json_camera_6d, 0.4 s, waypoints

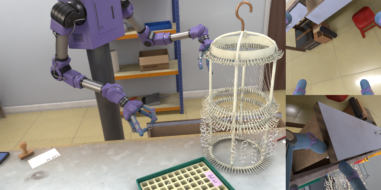R 40 173 1383, 72 69 -10, 62 -70 -34, 40, tips 0 -31 163, 137 0 165, 0 29 161, -138 0 165. L 472 -203 1647, 29 86 -41, -95 22 -20, 195, tips 0 110 179, 110 0 179, 0 -110 179, -110 0 179. Camera 1458, -11 -90 -42
{"right": {"position": [0.040, 0.173, 1.383], "rotation": [0.300, -0.183, 0.936, 0.625, -0.704, -0.338], "gripper": 0.040, "thumb": [0.000, -0.031, 0.163], "index": [0.137, 0.000, 0.165], "middle": [0.000, 0.029, 0.161], "ring": [-0.138, 0.000, 0.165]}, "left": {"position": [0.472, -0.203, 1.647], "rotation": [0.081, -0.451, -0.889, -0.955, 0.221, -0.199], "gripper": 0.195, "thumb": [0.000, 0.110, 0.179], "index": [0.110, 0.000, 0.179], "middle": [0.000, -0.110, 0.179], "ring": [-0.110, 0.000, 0.179]}}

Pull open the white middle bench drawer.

{"right": {"position": [0.041, 0.170, 1.400], "rotation": [0.261, -0.228, 0.938, 0.631, -0.695, -0.344], "gripper": 0.025, "thumb": [0.000, -0.028, 0.161], "index": [0.138, 0.000, 0.164], "middle": [0.002, 0.025, 0.160], "ring": [-0.141, 0.000, 0.162]}, "left": {"position": [0.472, -0.203, 1.647], "rotation": [0.081, -0.451, -0.889, -0.955, 0.220, -0.199], "gripper": 0.195, "thumb": [0.000, 0.110, 0.179], "index": [0.110, 0.000, 0.179], "middle": [0.000, -0.110, 0.179], "ring": [-0.110, 0.000, 0.179]}}
